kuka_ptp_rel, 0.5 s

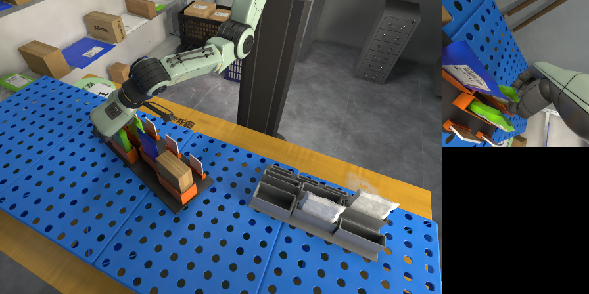R joints 21 28 76 -37 -78 -5, 616 -362 221, -44 -47 -77, 83 -53 -16, 22, tips 20 35 148, 31 76 150, 8 76 150, -13 52 67. Torso joints 730. Camera 1048 94 774, -62 -18 -76, -29 96 1

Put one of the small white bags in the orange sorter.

GRIP(33.2)
SET_thumb({thumb_x -0.3, thumb_y -4.2, thumb_z -0.2})
SET_index({index_x 0.1, index_y 5.7, index_z -0.5})
SET_middle({middle_x 0.0, middle_y 5.6, middle_z -0.4})
SET_ring({ring_x 0.1, ring_y -3.4, ring_z 10.3})
